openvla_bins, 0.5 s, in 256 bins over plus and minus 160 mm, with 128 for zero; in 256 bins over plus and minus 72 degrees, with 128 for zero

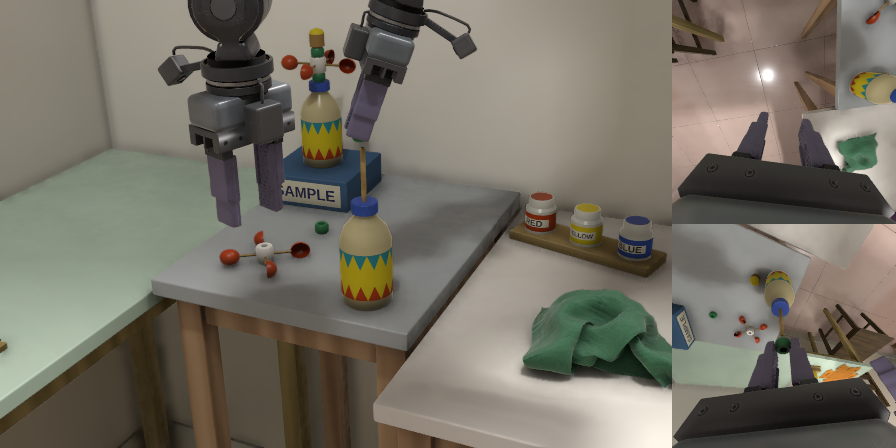R 28 -120 1083, -30 88 37, 5 40 -91, 20. L -88 -20 913, 5 91 41, 73 -31 61, 44. Base. Camera 571, -4 -91 -40

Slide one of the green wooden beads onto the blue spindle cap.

130 153 139 128 128 128 39 128 128 128 128 128 128 119 128 128 128
